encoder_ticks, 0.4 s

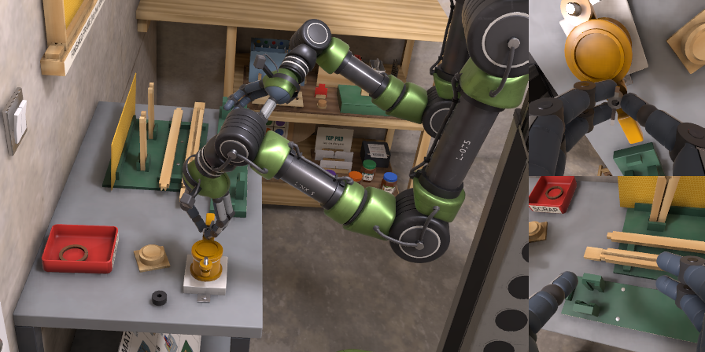R joints -1 -9 127 56 -89 61, 508 -82 182, 70 32 -64, 41 -91 0, 70, tips 0 -44 146, 12 43 146, -12 42 147. L joints 0 1 115 12 -81 165, 506 194 95, -6 -2 -100, 95 -31 -5, 3, tips 0 12 144, 12 -8 146, -12 -9 146. Torso joints 714. Base. Camera 301 1189 920, 9 -82 -57, -98 -16 8
2041,1946,3490,2682,1037,2744,70,0,-44,146,12,43,146,-12,42,147,2047,2064,3361,2189,1122,3924,3,0,12,144,12,-8,146,-12,-9,146,714,0,0,2048

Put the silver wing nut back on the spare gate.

2040,1947,3489,2682,1037,2744,70,0,-45,146,12,43,146,-12,43,147,2048,2062,3355,2190,1130,3922,3,0,13,144,12,-8,146,-12,-10,147,714,0,0,2048
